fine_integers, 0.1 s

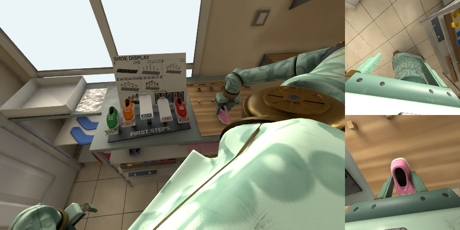R 204 -603 882, 1 -1 -100, -68 -73 0, 46. L 376 166 768, 0 0 -100, 0 -100 0, 110. Base. Head -50 49. Camera 103 -60 1408, 42 -50 -76, -76 -65 0
20397,-60291,88208,29144,-11529,234,4604,37585,16646,76813,-31409,6,-29,11000,0,0,0,-8660,8575

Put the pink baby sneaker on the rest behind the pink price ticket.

23703,-57332,91118,29264,-11354,104,3605,37640,16635,76814,-31419,2,-25,11000,5,13,0,-8657,8575
